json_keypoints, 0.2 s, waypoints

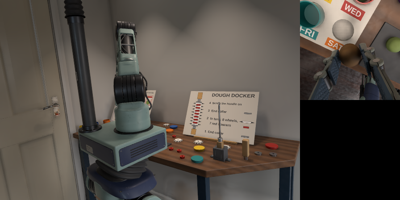R 298 452 118, 0 0 -100, 77 -64 0, 40. Base. Camera -416 -619 472, 65 74 -17, 74 -67 -8
{"arm": {"points": [297.7, 451.6, 238.3, 274.9, 470.8, 118.2, 321.3, 432.3, 118.4]}, "base": [0.0, 0.0, 0.000]}

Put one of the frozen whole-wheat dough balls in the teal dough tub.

{"arm": {"points": [299.8, 502.3, 238.8, 277.6, 522.3, 118.7, 323.7, 483.7, 118.8]}, "base": [0.0, -0.1, 0.000]}
